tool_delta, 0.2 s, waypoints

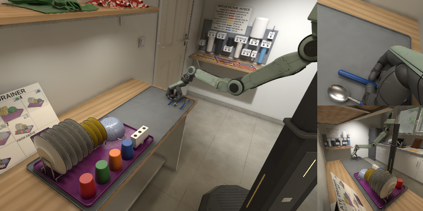R 171 722 1270, -2 92 -38, -85 18 49, 0, tips 22 42 128, 25 68 130, 8 52 87, -13 49 77. Base. Camera 726, 5 52 85, 100 -9 0

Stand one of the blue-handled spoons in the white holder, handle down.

R506497484500500500501t500502499i500497499m500500495r500500495 B500500500
